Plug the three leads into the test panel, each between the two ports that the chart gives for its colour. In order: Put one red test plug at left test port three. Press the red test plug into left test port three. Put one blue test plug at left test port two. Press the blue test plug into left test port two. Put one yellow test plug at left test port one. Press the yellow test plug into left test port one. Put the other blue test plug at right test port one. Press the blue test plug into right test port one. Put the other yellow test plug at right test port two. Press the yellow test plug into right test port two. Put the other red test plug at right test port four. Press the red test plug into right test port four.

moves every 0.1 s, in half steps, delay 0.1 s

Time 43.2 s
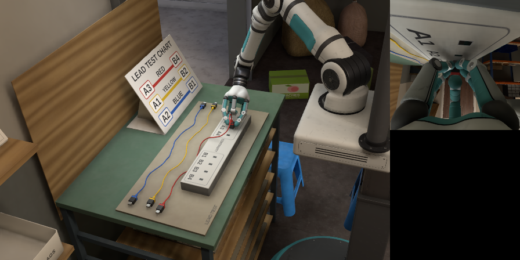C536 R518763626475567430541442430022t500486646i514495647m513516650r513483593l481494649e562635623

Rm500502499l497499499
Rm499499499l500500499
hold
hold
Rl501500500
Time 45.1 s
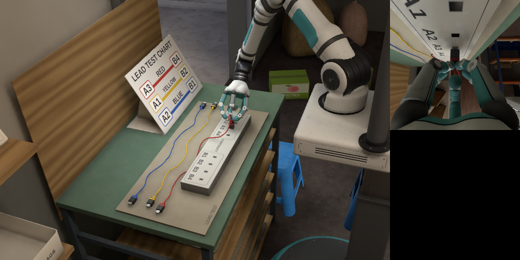C536 R518756624472570434532442425022t500488645i512498646m514520646r513483593l477493647e564626618

R501514498t500496503i502496501
R502516497t500492504i503493503
R503516495t500488506i503489504
R501516494t500483507i503486504
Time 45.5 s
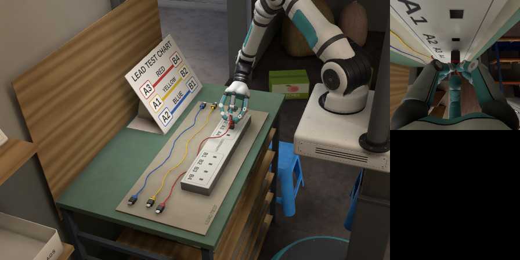C536 R518757624472570434532442425021t500490645i512498645m514520646r513483593l477493647e564627619

R500514496t500482508i504486504
R499516495
hold
Rt500495502i503496502
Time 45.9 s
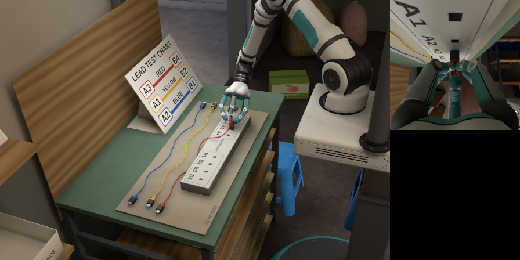C536 R518757624472569434532442425022t500489645i512498645m514520646r513483593l477493647e564628620

Rt500493503i505494503
Rt500490503i506492504
R500512493t500486506i507487505
R500508493t500482507i507485505
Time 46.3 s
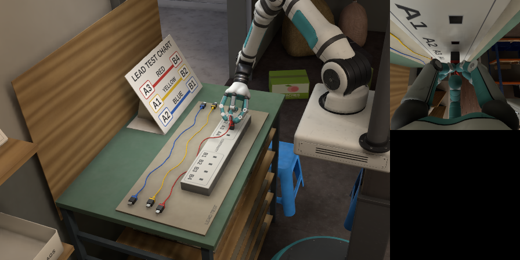C536 R518758624472570434532442425021t500490643i511499644m514520646r513483593l477493647e564628620

R499504495t500479509i509484505
R501496498502502501500
R503486507505504503500t500498503i503499502
R506480518505506503500i503504502
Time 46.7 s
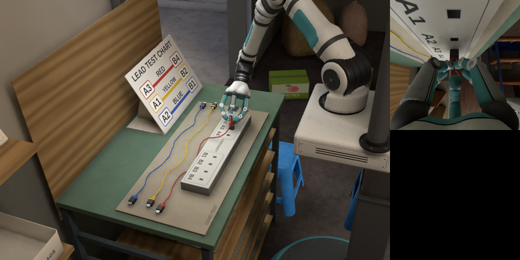C536 R518756625470570435531443424028t500480649i516489648m514520646r513483593l477493647e565625619

R509476524507506504500t500507498i499509500
R506480529514510508500t500503499i498503499
R497486531523514512500
R490492532530514511500
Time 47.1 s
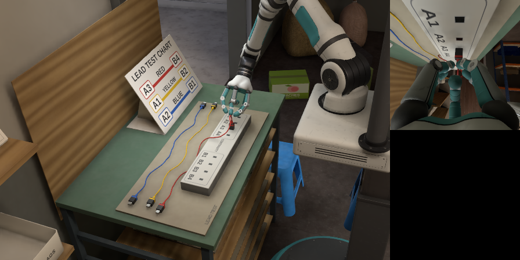C536 R518752631462575445528453416024t500486647i514496647m515520646r513483593l477493647e569620617

R486496531534514509500
R482498529535512507500
R481498528534510506500
R481498528536508503500
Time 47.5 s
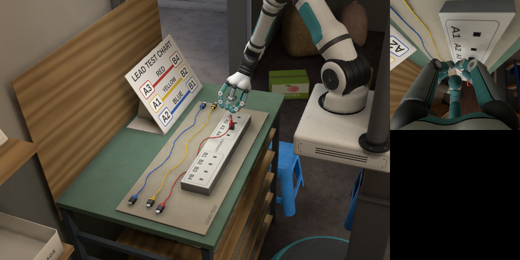C536 R514752639453583469523477405024t500486647i514496647m515520646r513483593l477493647e570614611

R481500528535508500500
R480500525534506497500
R479500527535504496500
R477502526535502493500
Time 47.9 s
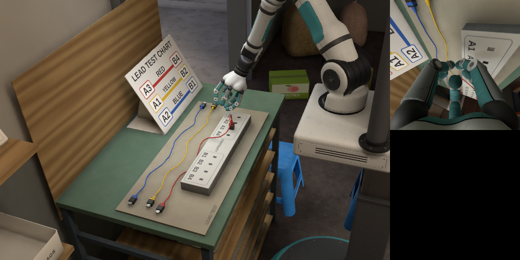C536 R509753646454588493518502402024t500486647i514496647m515520646r513483593l477493647e568610606

R477502526533502492500
R477502526533502492500
R476500528532502489500
R476502528532502486500
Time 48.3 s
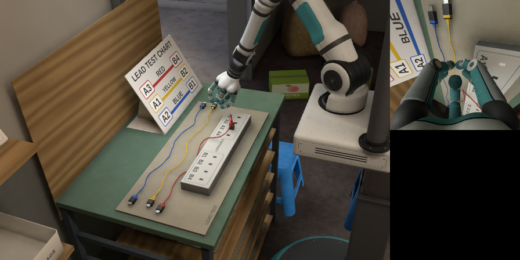C536 R504754653460590516518525405024t500486647i514496647m515520646r513483593l477493647e564610602

R476502528530502485500
R476502528528502484500
R473500528528502482500
R473502528526502481500
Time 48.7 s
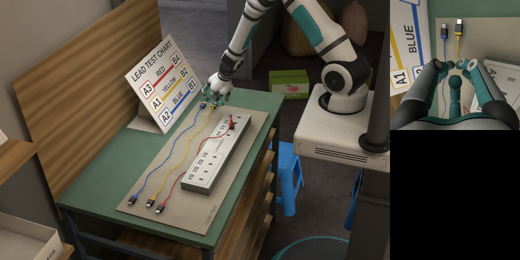C536 R499755659471589535521542412024t500486647i514496647m515520646r513483593l477493647e557613599

R474502527524504480500
R476504528524506480500
R473506528522506478500
R473508528521506477500
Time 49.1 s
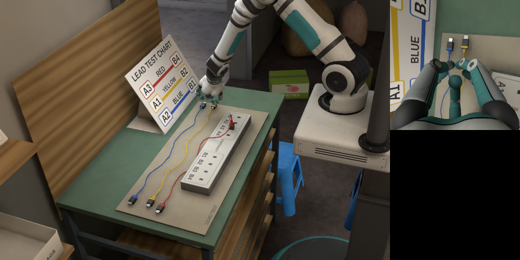C536 R494756666486585551526553419024t500486647i514496647m515520646r513483593l477493647e548619598

R475510529518508478500
R476512528515510479500
R477516526513512478500
R478520524513514478500
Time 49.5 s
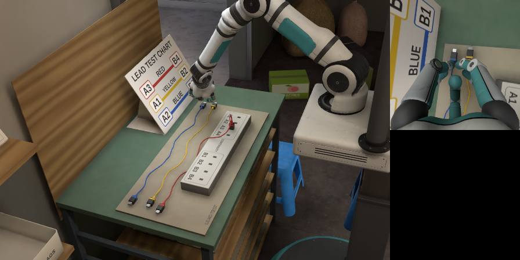C536 R489759672504579561530557423024t500486647i514496647m515520646r513483593l477493647e539630598

R479524523511514478500
R484528518505514480500
R488528512504514481500
R494524506501510487500
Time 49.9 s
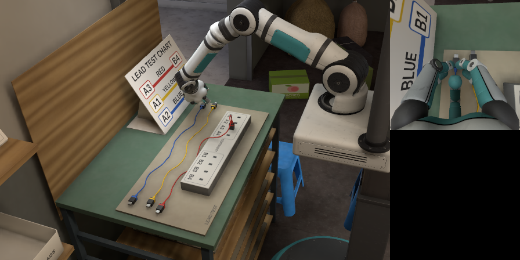C536 R485765676523574563530556423024t500486647i514496647m515520646r513483593l477493647e532645599

R499518502500506493500
R503508502
R503504499
R503502499
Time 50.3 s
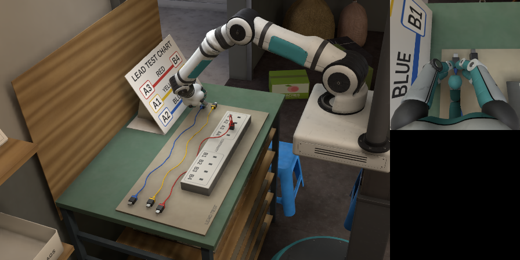C536 R485767677527573562530555422024t500486647i514496647m515520646r513483593l477493647e530650600

hold
hold
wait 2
R504502505
R506508509
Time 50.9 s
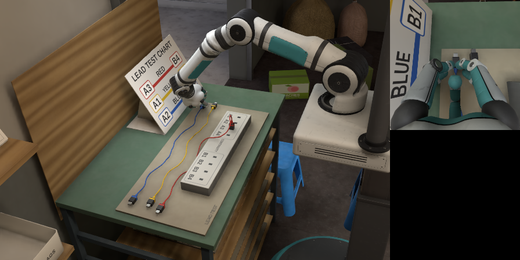C536 R485768677527573562530555422024t500486647i514496647m515520646r513483593l477493647e530650600

R509516512
R511520516
R510520515
R509518512
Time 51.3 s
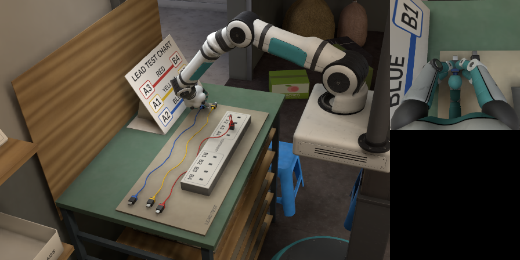C536 R487772680527573562530555422024t500486647i514496647m515520646r513483593l477493647e530654602

R505512508
R503506502
hold
R503502499i498500499
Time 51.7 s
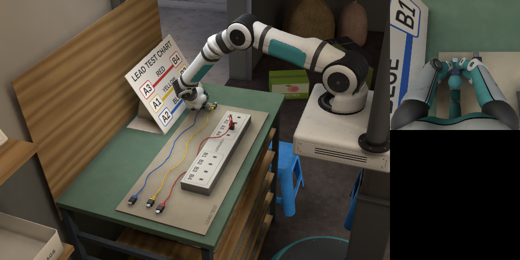C536 R487774681527573563530555422024t500486647i515495647m515520646r513483593l477493647e530655603

Rt500500499i497500499
Ri496500499
Rt500500498i499500499m495494500l507502500
Rt500500499i498501499
Rt500500501i497502499m495494500l507502500
Rt500500501i496503499m496494500l507502500
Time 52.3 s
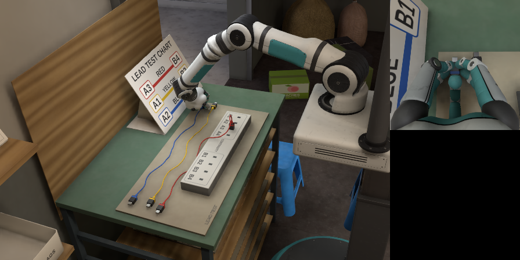C536 R487774681527573563530555422020t500486646i514495647m511515647r513483593l483494647e530656603

Ri495504499m496494500l507502500
Ri494504497m496494499l507502499
Ri494505496m495494499l507503499
Ri493505495m494493498l508504498
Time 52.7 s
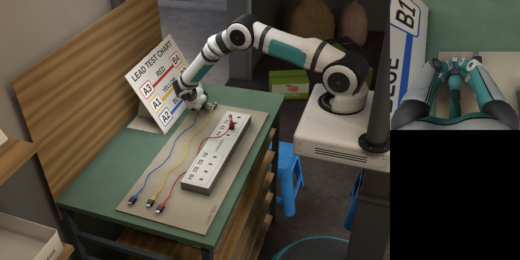C536 R487774681527573563530555422018t500486646i514496648m510513649r513483593l484494649e530655602

Ri494504495l509504497
hold
Ri495501496
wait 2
R503496502501496503500
R507488500500494507500
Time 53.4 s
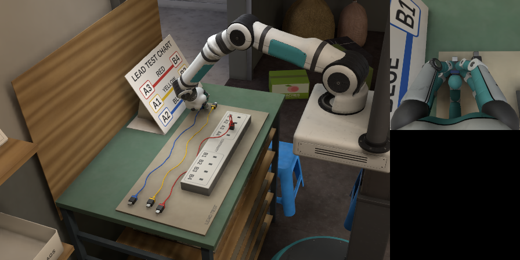C536 R487774681526573563531556423018t500486646i512497644m510513650r513483593l485494650e530655602

R510472495499490513500i502498503
R511456490496488519500i502497503
R512452484495486520500i503496503
R512456477492486521500i502498502
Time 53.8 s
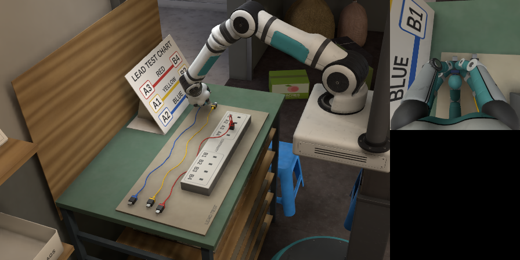C536 R488766679512577563531558424018t500486646i513495647m511513651r513483593l485494650e535640602

R511462470490486520500i501500501
R514466466489486522500i500501500
R514474462488488521500
R512480461484488518500
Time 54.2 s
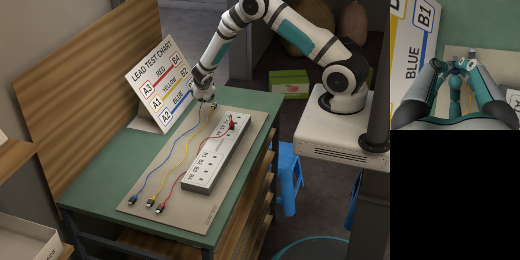C536 R490760671493582557530556423018t500486646i514495647m511512651r513483593l485494650e543626599

R510486460481488519500
R512490461481490519500
R512494461480492518500
R509494461478492517500
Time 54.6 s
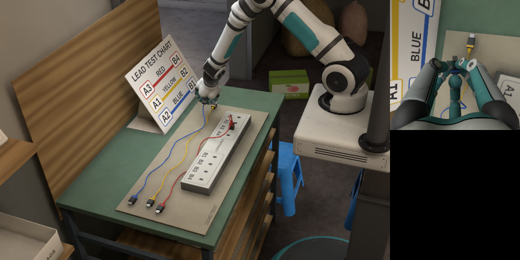C536 R491758662478587544528549418018t500486646i514495647m511512651r513483593l485494650e550618599

R511492462478492517500
R511494462478492517500
R511496462476492516500
R509496461475494515500
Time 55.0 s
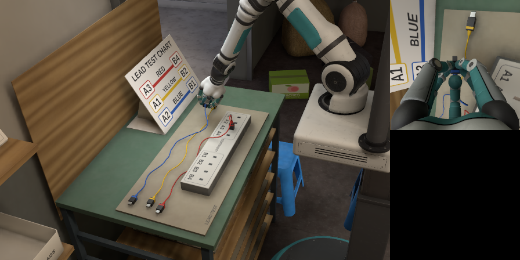C536 R493756654465589528528539412018t500486646i514495647m511512651r513483593l485494650e555614599

R511496462472494511500
R510496464472492511500
R514496466473494509500
R515494467471494508500
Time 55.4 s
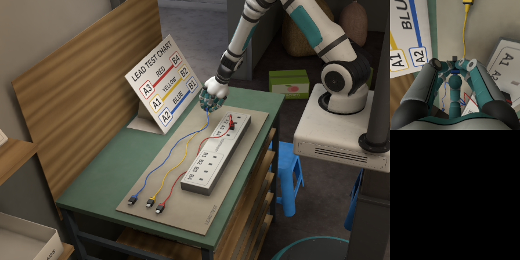C536 R494756645457590508529523407018t500486646i514495647m511512651r513483593l485494650e559613601

R520494470471496506500
R526494473469496505500
R531494476470496503500
R535494481468498502500
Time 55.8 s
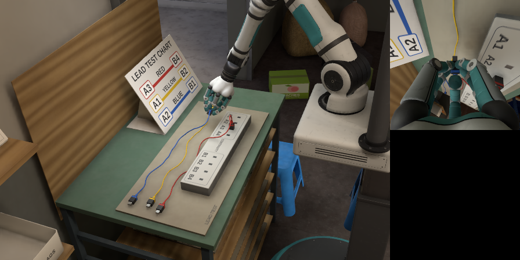C536 R499755639454588487532503405018t500486646i514495647m511512651r513483593l485494650e562613605

R538494488469500500500
R541494494471500498500
R543494495469500497500
R543496498470498496500
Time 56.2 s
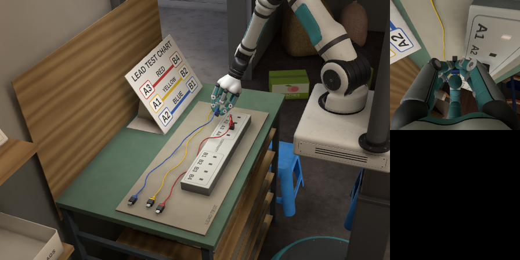C536 R508753636454583468531481407018t500486646i514495647m511512651r513483593l485494650e566616611

R542496500471496494500
R540498499470496491500
R540500499471496490500
R539504498471494490500
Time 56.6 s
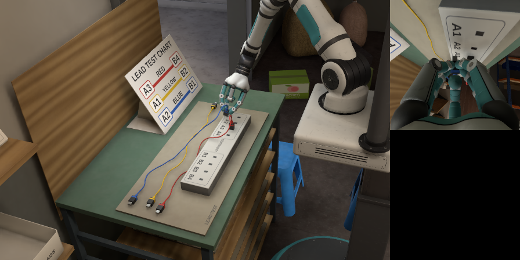C536 R517753636460577449532459414018t500486646i514495647m511512651r513483593l485494650e569621617

R534510497472492488500
R529516499475492487500
R519518500483494490500
R507516500491494495500
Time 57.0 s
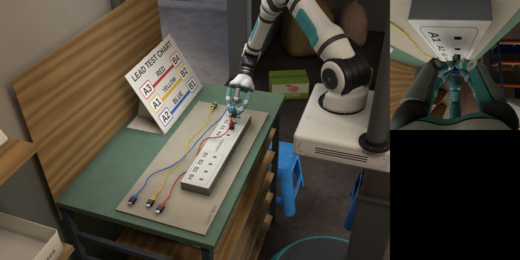C536 R523756636470569435531442424018t500486646i514495647m511512651r513483593l485494650e569630624

R501510498497496498500
R501506498
hold
hold
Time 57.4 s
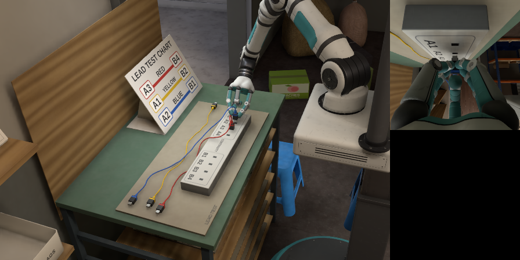C536 R523758636471569433532441426018t500486646i514495647m511512651r513483593l485494650e568632625

hold
hold
hold
R499498497
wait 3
Rm490490493l512506493
Rl513506493
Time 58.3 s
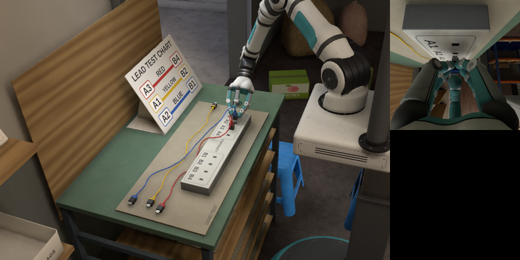C536 R523758636471569433532441426018t500486646i514495647m511512650r513483593l485494650e568632625

Ri500501499
Rl512507493
Ri499502498
Ri498502498
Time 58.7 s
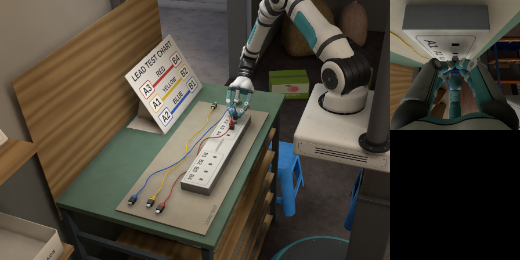C536 R523758636471569433532441426018t500486646i514496646m511512650r513483593l486493650e568632625

hold
hold
hold
R501502498498498499500
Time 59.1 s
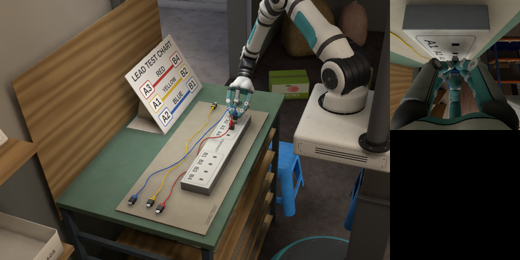C536 R523758636471569433532441426018t500486646i513497646m511512650r513483593l486493650e568632625

R501504498498494499500
R499504497
R499502497
R501502498
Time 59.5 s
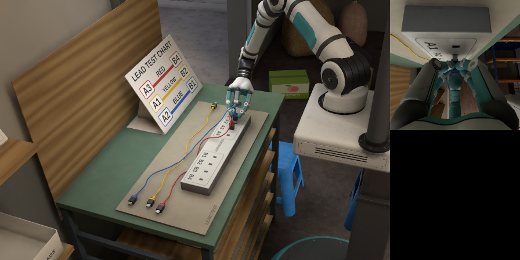C536 R523759636474568432534440427018t500486646i513497646m511512650r513483593l486493650e567634625

R503504499
R500504500
hold
R502500497
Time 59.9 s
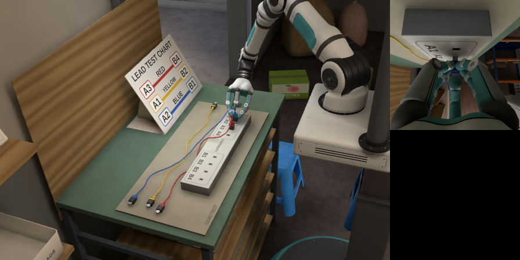C536 R522760636474568432534440427018t500486646i513497645m511512650r513483593l486493650e566635626

R505502496
R504502498
R501504498
R498506499
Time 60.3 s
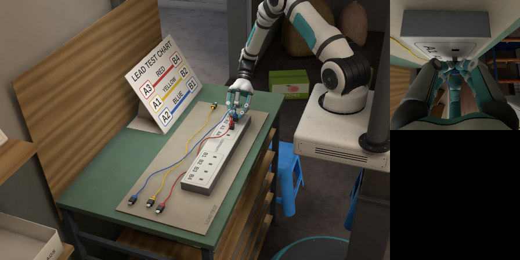C536 R523761636474568432534440427018t500486646i513497645m511512650r513483593l486494650e567635626

R499508497
R501508498
R502506497i501498502
R502504497
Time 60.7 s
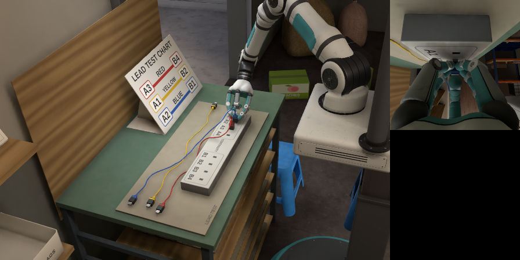C536 R523762636474568432534440427019t500486646i513497645m510513650r513483593l485495650e566636626

hold
hold
Rm502503500l495498500
R500502496m504506500l493498500
Rm505506500l493498500
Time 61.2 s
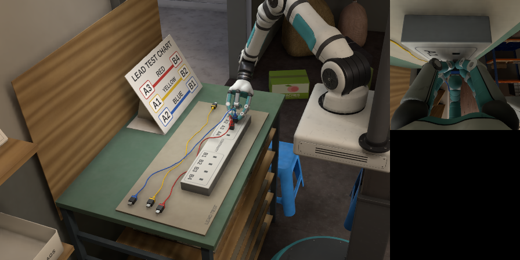C536 R523762636474568432534440427020t500486646i514495647m511515650r513483593l483494650e566636626

Rl494498500
Ri499501499m500500499l498499500
Rm498498499l501500500
hold
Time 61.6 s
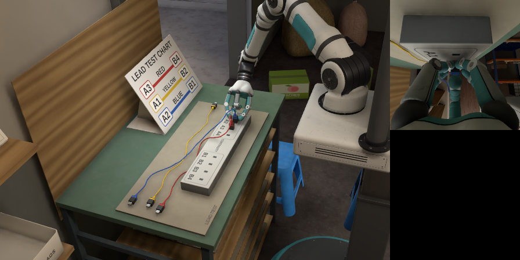C536 R523763636474568432534440427023t500486647i514495647m514519650r513483593l478492649e566636626

Ri499501499m499498500l502501500
hold
hold
R503492499i500500501
